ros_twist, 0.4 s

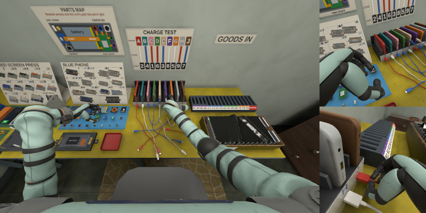R 573 -167 821, 57 -4 -82, -7 -100 0, 0, tips 13 32 90, 15 49 91, 5 36 62. L 374 286 1014, 3 -57 -82, -100 -4 -1, 14, tips 14 -21 91, 14 -58 91, 6 -37 62. Base. Head 0 49. Camera 91 1 1443, 62 0 -78, 0 -100 0

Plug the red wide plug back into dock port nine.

right_twist: {linear: {x: -0.018, y: 0.001, z: -0.001}, angular: {x: 0.00, y: 0.00, z: -0.01}}
right_gripper: {position: 0.006}
right_thumb: {thumb_x: -0.001, thumb_y: -0.026, thumb_z: 0.004}
right_index: {index_x: -0.003, index_y: 0.022, index_z: 0.000}
right_middle: {middle_x: 0.000, middle_y: 0.000, middle_z: 0.002}
left_twist: {linear: {x: 0.006, y: -0.001, z: -0.002}, angular: {x: 0.00, y: 0.00, z: 0.00}}
left_gripper: {position: 0.015}
left_thumb: {thumb_x: 0.000, thumb_y: 0.000, thumb_z: 0.000}
left_index: {index_x: 0.000, index_y: 0.000, index_z: 0.000}
left_middle: {middle_x: 0.000, middle_y: 0.000, middle_z: 0.000}
cmd_vel: {linear: {x: 0.000, y: 0.000}, angular: {z: 0.000}}
head: {pan: 0.00, tilt: 0.00}
